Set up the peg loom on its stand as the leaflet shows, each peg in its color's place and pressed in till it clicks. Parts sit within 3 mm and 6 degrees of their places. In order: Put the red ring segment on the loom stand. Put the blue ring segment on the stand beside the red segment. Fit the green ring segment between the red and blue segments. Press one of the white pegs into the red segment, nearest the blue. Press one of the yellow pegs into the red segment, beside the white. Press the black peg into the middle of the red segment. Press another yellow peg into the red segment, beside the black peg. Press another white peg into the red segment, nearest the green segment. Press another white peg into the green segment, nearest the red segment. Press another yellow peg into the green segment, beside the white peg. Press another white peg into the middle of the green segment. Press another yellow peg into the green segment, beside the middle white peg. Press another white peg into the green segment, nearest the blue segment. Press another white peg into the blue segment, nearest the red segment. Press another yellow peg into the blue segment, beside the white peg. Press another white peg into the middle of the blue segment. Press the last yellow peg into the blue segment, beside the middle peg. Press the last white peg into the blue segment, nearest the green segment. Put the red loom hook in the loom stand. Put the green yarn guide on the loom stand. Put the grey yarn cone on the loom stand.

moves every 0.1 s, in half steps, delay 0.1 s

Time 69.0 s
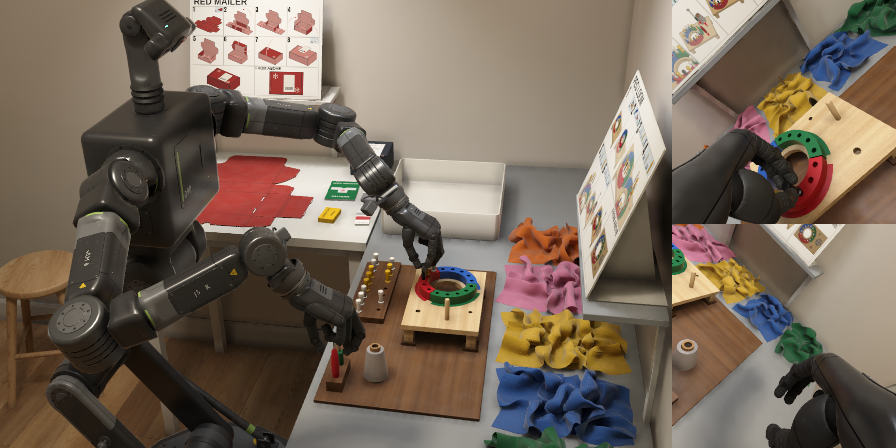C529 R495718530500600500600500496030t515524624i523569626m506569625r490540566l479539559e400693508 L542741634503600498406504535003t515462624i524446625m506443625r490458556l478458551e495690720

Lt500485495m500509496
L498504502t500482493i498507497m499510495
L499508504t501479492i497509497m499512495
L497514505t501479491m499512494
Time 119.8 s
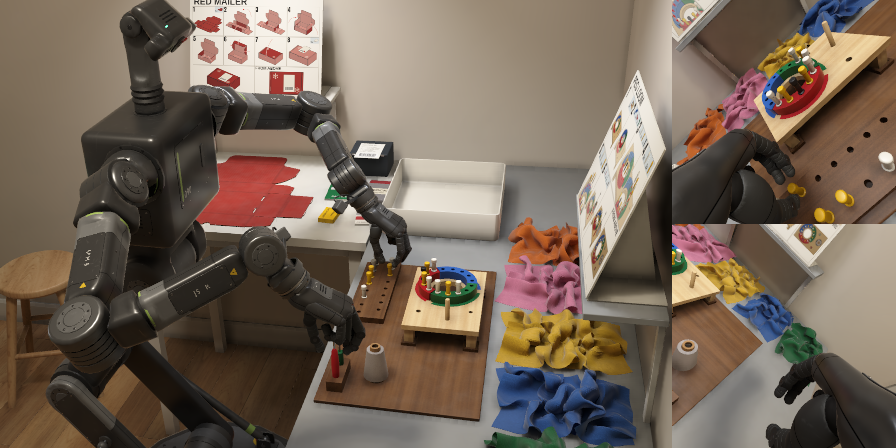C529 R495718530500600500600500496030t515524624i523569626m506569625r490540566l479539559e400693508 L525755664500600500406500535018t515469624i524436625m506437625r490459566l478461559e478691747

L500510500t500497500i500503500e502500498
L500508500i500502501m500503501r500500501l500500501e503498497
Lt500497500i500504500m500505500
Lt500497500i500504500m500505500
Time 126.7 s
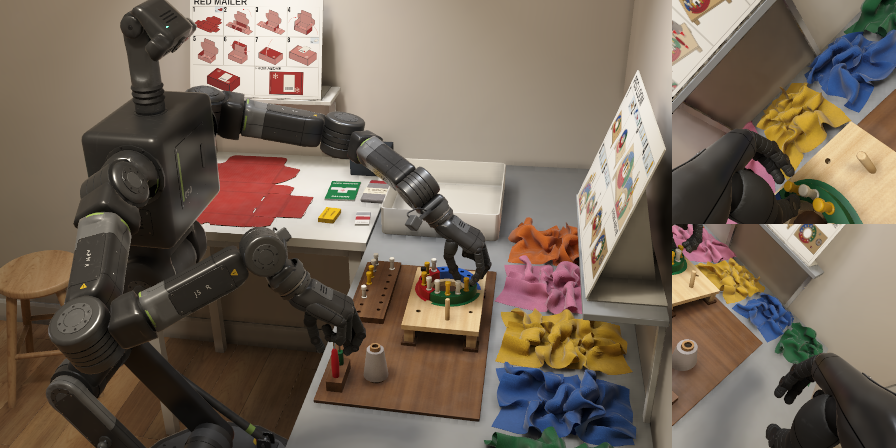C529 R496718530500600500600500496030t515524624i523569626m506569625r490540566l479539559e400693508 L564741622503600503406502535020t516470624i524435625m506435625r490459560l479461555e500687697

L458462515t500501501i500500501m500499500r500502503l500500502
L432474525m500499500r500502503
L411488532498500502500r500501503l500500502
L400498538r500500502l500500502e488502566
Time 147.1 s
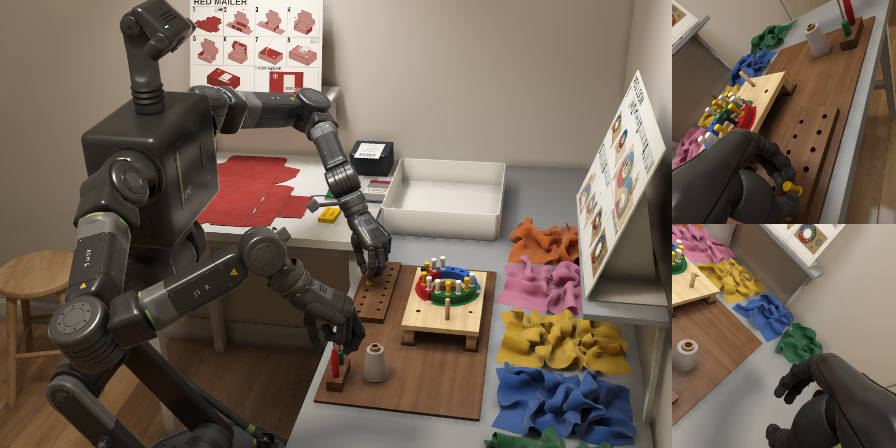C529 R495718530500600500600500496030t515524624i523569626m506569625r490540566l479539559e400693508 L512757655500600500439500580012t515467624i524439625m506441625r490460566l479461559e478689749

Lt500497500m500505500
Lt500496500i500504500m500505500
Lt500501500i500504500m501500500
L498494502i500504500m500499499
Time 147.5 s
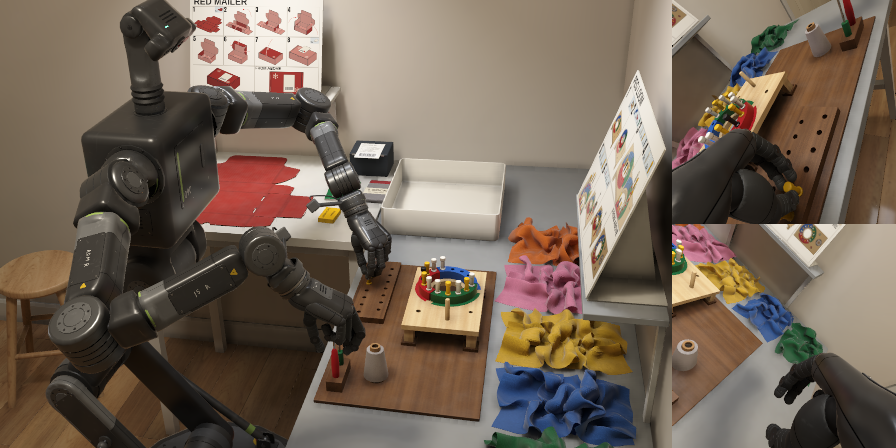C529 R495718530500600500600500496030t515524624i523569626m506569625r490540566l479539559e400693508 L512757655500600500439500580007t515465625i524443625m506444626r490460566l478461560e478689749

L498484502i500504500
L500468502t500497499i499500500m500502499
L500450500t501491498i499501499m500505499r500500498l501500499
L512434497t501489497i499502499r500500497l501500497
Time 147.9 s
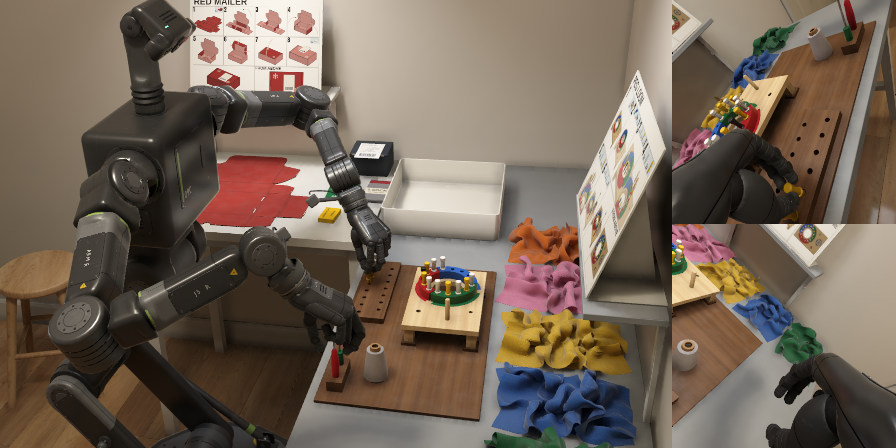C529 R495718530500600500600500496030t515524624i523569626m506569625r490540566l479539559e400693508 L512753656500600500439500579007t515466624i524445625m506443625r490460566l478461560e477688750

L529424494t501489497i499504498m499505498
L553424489500500498500t500490497i499505498m499506497r500500497l501500497
L572434484t500490497i499506498r500500497l501500497e531468473
L584446482m500506497
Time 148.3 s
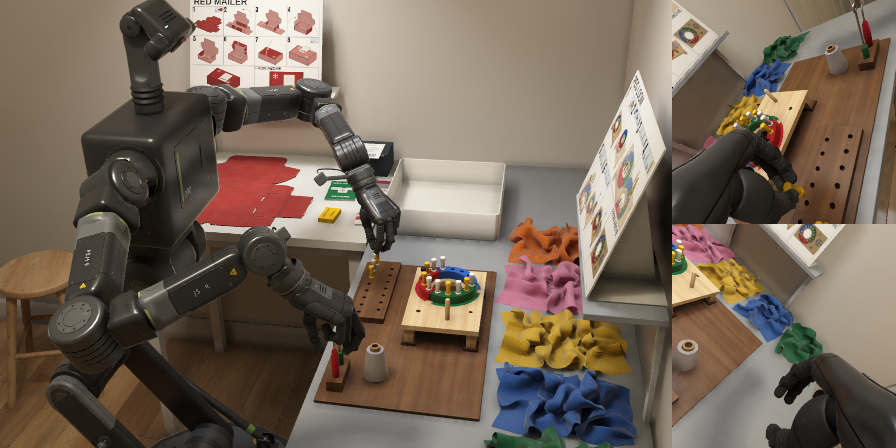C529 R495718530500600500600500496030t515524624i523569626m506569625r490540566l479539559e400693508 L520738654501600499439501580004t516464624i523445625m506444625r490460563l479461556e480682749

L590458480r500500497l500500498
L593468478500500498500t500488496m500507497r500499497l500500498
L596476479t500486495i499506497l500500498
L596484479t500485495m499508496r500499497l500499498
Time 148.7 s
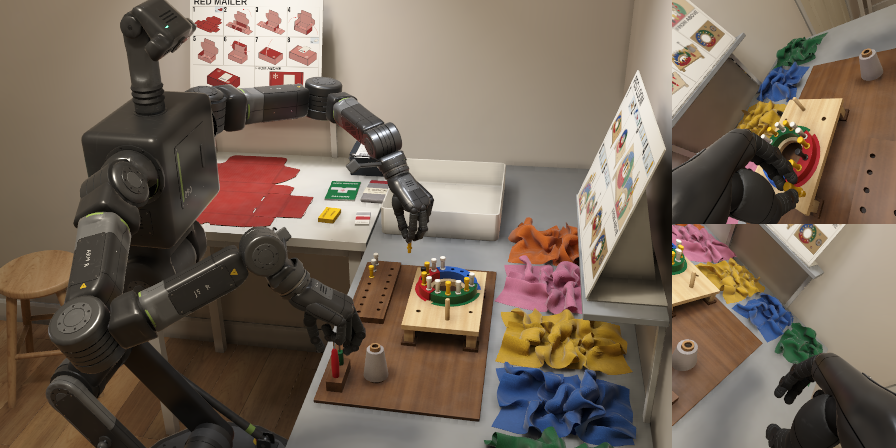C529 R495718530500600500600500496030t515524624i523569626m506569625r490540566l479539559e400693508 L539730649501600499440501580004t516464624i524446625m506445625r490460559l479461554e487679740

L594492480499500496500e532496442
L580506483t500486495i498505498r500499498l500499499
L559518489
L536528494
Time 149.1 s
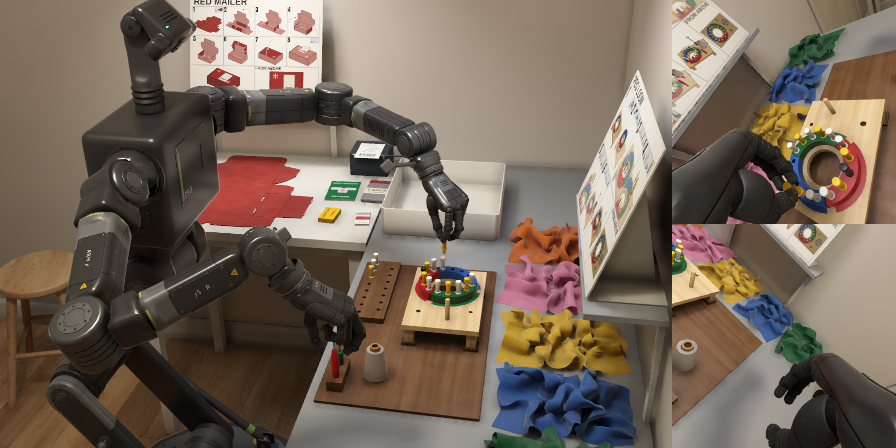C529 R496718530500600500600500496030t515524624i523569626m506569625r490540566l479539559e400693508 L557730645502600499440502580002t516462624i524446624m505445625r490459557l478459552e494678729

L514526499i499506498r500499499l500499499
L502518502
hold
L498500502498498498500
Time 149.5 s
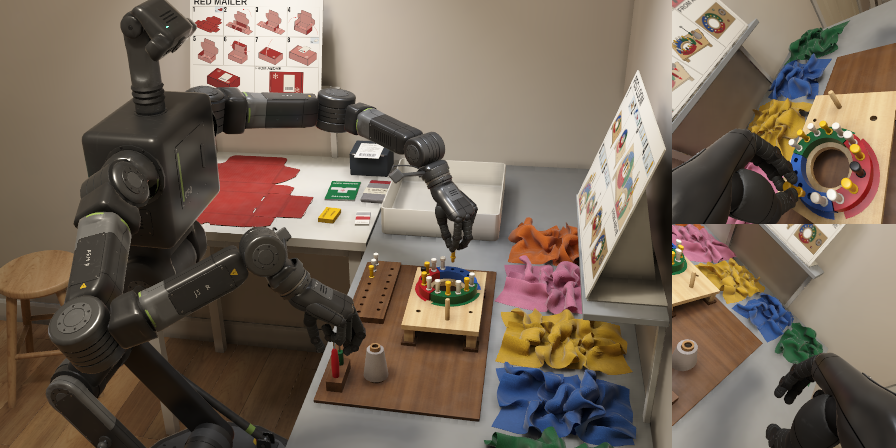C529 R495718530500600500600500496030t515524624i523569626m506569625r490540566l479539559e400693508 L560735644503600499440502580002t516462624i524446625m505445625r490458556l478458551e495681724

hold
L498498502500500498500
hold
L498498502
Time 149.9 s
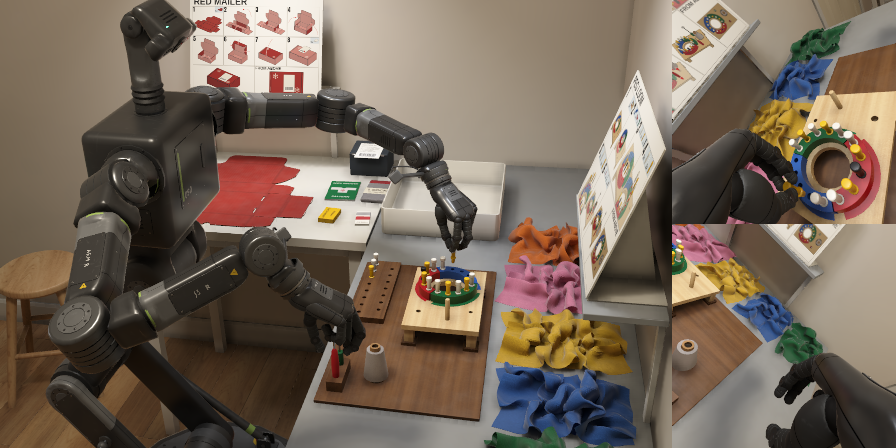C529 R496718530500600500600500496030t515524624i523569626m506569625r490540566l479539559e400693508 L560735644503600499439503579002t516462624i524446625m505445625r490458556l478458551e495681725

L498506502498500500500
L497514503496500499500
L497516505t499487496m500509496r499499500
L498512502
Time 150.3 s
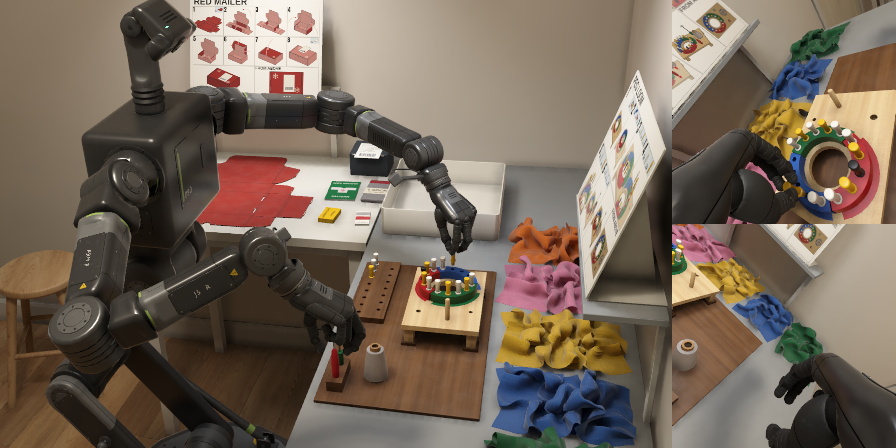C529 R496718530500600500600500496030t515524624i523569626m506569625r490540566l479539559e400693508 L560737644504600497439505579002t516462624i524446625m505445625r490458556l478458551e495682725

L498510502
L498508500
L498506502
L498506500
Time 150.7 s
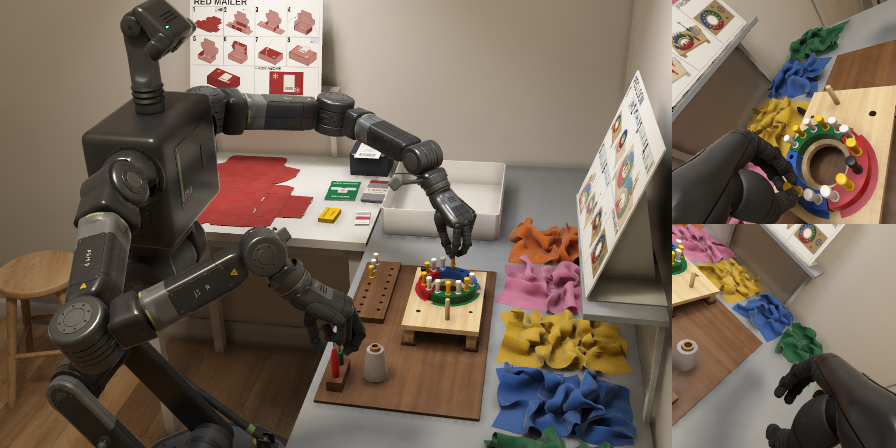C529 R496718530500600500600500496030t515524624i523569626m506569625r490540566l479539559e400693508 L560739645504600497439505579002t516463624i524446625m505445625r490457556l478458551e494684725

L498506502
L498508502
L498506502
hold
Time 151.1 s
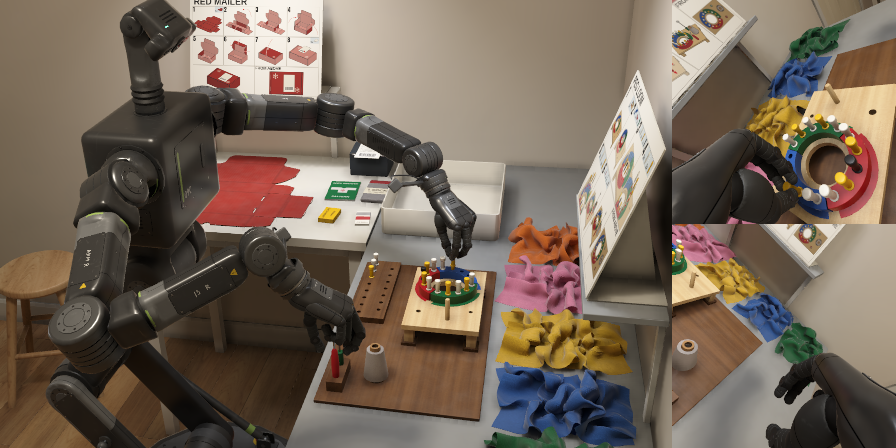C529 R495718530500600500600500496030t515524624i523569626m506569625r490540566l479539559e400693508 L560740645504600497439505579002t515463624i524446624m505445625r490457556l478458551e494685725

hold
L498510502t499482492i498507497m500511493
L497516503t499481492i498508497m500512493
L497520503t499481492
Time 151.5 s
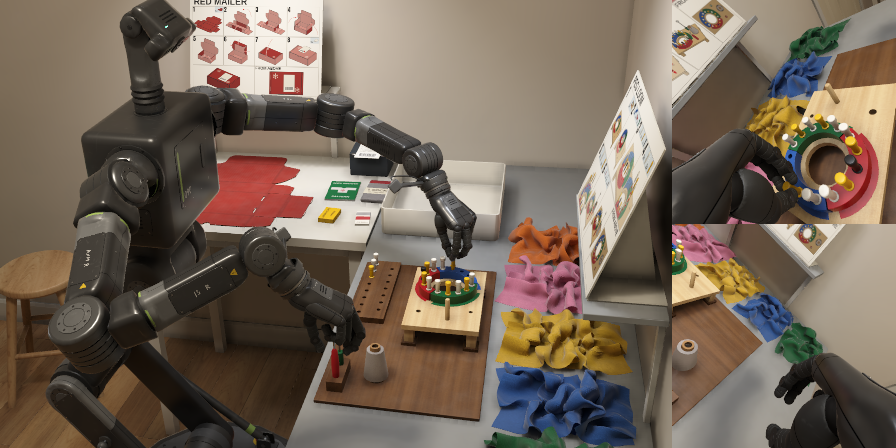C529 R495718530500600500600500496030t515524624i523569626m506569625r490540566l479539559e400693508 L560741645504600497439505579002t515462624i523446624m505445625r490457556l478458551e494685725

L497520505
L497522507
L497522507t502480492m500510496
L497522507
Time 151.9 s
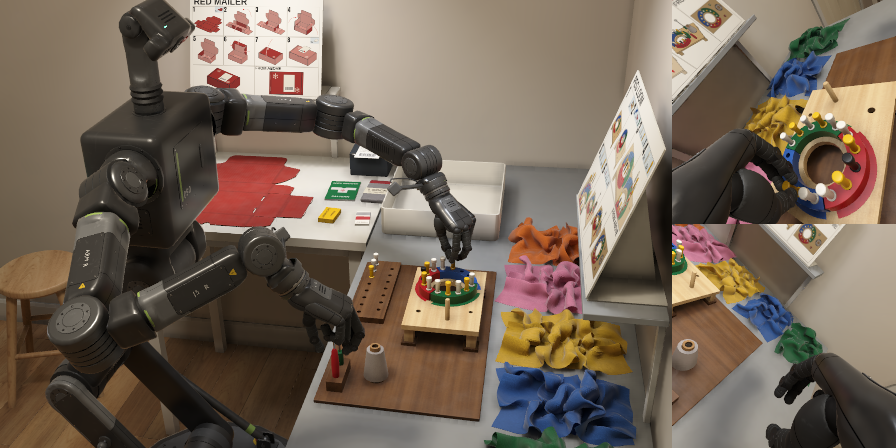C529 R495718530500600500600500496030t515524624i523569626m506569625r490540566l479539559e400693508 L560743645505600496439506579001t515462624i524446625m505445624r490457556l478458551e494686725

hold
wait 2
L498508502t502483493i498507497m500509496l500500501
L498504502t501493497i499500499m500502498r500501502l501501503
L498502502t500505500i501492500m501494500r500502507l501502507
